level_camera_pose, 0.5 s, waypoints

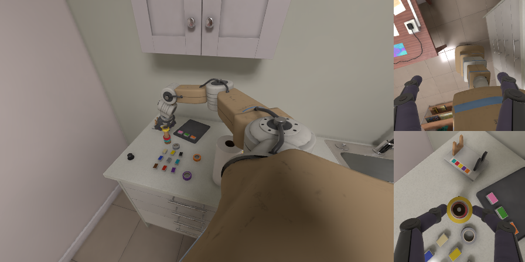R -185 492 650, -24 85 47, 89 0 46, 39, tips 0 -28 146, 0 28 146. L -334 155 -92, 0 100 0, 49 0 87, 126, tips 0 75 146, 0 -74 147. Base. Head -61 38. Camera 611, 0 62 78, 100 0 0
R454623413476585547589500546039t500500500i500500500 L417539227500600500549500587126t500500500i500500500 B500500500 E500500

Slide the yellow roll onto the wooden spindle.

R454629413476585547589500546024t500509498i500486496 L416539227500600500549500587126 B500500501 E501500
